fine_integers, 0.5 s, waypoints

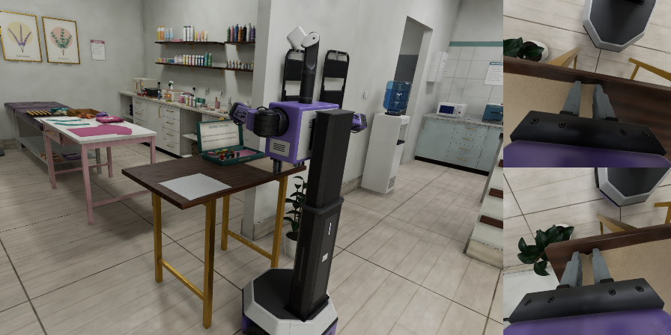R 297 -378 13, 0 0 -100, 0 100 0, 23. L 295 -171 13, 1 0 -100, 0 100 0, 25. Base. Camera -735 1213 579, 63 -71 -31, -73 -68 7
29705,-37806,1327,-34,31378,6,2298,29505,-17134,1327,-7,31355,-34,2468,0,0,0

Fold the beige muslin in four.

29735,-37110,1207,-49,31441,21,980,29572,-17790,1114,1,31413,78,901,23,0,-1
